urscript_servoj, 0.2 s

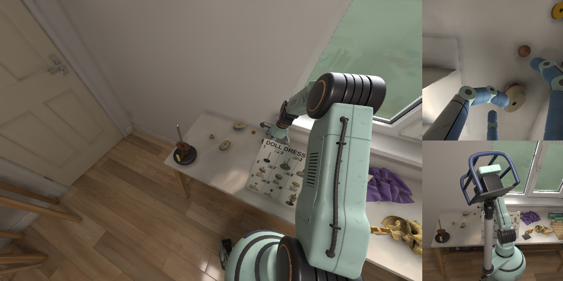R joints 21 46 87 3 41 35, 519 -208 109, 0 0 -100, 52 -85 0, 89, tips 0 16 121, 61 35 146, -61 35 146. Torso joints 304. Base. Camera 45 203 790, 61 -6 -79, -10 -99 0
servoj([0.3724, 0.8085, 1.5205, 0.0598, 0.7208, 0.6030])
rq_move(95)
set_thumb([0.000, 0.016, 0.121])
set_index([0.061, 0.035, 0.146])
set_middle([-0.061, 0.035, 0.146])
set_torso([0.304])
set_base([0.000, 0.000, 0.0000])

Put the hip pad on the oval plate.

servoj([0.4510, 0.8735, 1.4430, 0.0659, 0.7340, 0.5232])
set_thumb([0.000, 0.016, 0.119])
